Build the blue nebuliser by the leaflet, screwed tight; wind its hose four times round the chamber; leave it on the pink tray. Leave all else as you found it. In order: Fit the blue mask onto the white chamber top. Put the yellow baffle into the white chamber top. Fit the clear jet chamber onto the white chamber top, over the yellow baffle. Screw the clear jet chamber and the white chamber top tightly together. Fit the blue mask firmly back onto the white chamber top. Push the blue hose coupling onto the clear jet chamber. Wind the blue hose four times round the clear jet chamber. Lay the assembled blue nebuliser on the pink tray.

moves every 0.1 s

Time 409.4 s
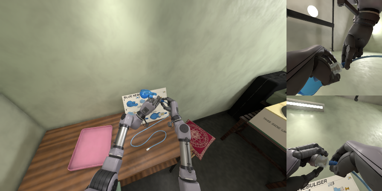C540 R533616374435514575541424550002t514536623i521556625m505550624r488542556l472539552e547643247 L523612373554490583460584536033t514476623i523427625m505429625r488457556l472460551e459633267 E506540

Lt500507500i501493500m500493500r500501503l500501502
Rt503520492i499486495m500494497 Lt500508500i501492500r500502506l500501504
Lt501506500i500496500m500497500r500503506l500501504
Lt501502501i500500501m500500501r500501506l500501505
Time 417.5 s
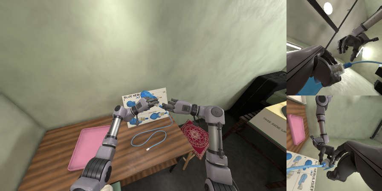C540 R537610356444537574418461458044t515517625i523576625m505576625r489540566l473537559e572629259 L521614367587512547473593525026t515481624i522437625m505442626r488458556l472460551e452624276 E506540

R506497488525482487500 L499500497497507504500
R507498487526481489500 L499500497498507504500
R507497487527481491500 L499500498498507504500
R503499490524483493500t500498500i500502500m500503500 L500500498498506504500
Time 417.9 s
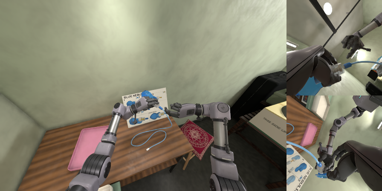C540 R539608350430519569429495429044t515517625i523576625m505576625r489540566l473537559e576624261 L521614366591519537471592524026t515481624i522437625m505442626r488458556l472460551e451620278 E506540

R494505501514490496500t500494500i501506500m500506500
R485511512
R481514517 L499500500
R481514518
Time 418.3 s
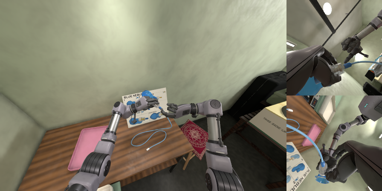C540 R534612355426516566433501425055t515512625i524582625m505582625r489540566l473537559e572620265 L521614366591520536470592525026t515481624i522437625m505442626r488458556l472460551e451619280 E506540

R482513518
R484512515
R491506508
hold
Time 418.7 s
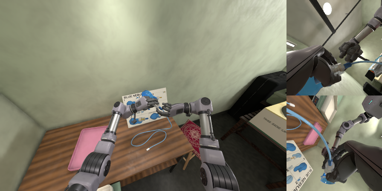C540 R528616360427516566433501425056t515512625i524582625m505582625r489540566l473537559e567615269 L521614366591520536470592525026t515481624i522437625m505442626r488458556l472460551e451619279 E506540

hold
hold
hold
R496502503501500499500t500502500i500499500m500499500
R492503506502500499500t500505500i500495500m500495500
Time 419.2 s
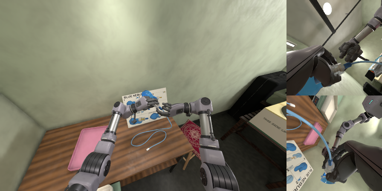C540 R528616360427516566433502426055t515512625i524582625m505582625r489540566l473537559e566615269 L521614366591520536470592525026t515481624i522437625m505442626r488458556l472460551e451619280 E506540

R490504508502500499500t500507500i500497500m500497500
R491503508502500499500t501521497i499490499m500491498r500500498l500501498
Rt500501500i500498500m500499500r500501500l500501500
R498501502r500500501l500500501
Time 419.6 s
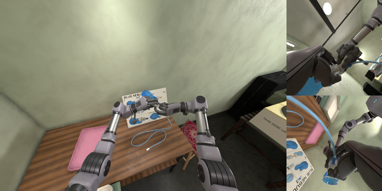C540 R525617363427515567433505426034t516525624i523574625m505575624r489540565l473538558e564612271 L521614366591520536470592525026t515481624i522438625m505442626r488458556l472460551e451619279 E506540

Rt499490501r500500501
R500500500t500498500i500496500m500496500
Rm500495500
Ri500495500m500495500
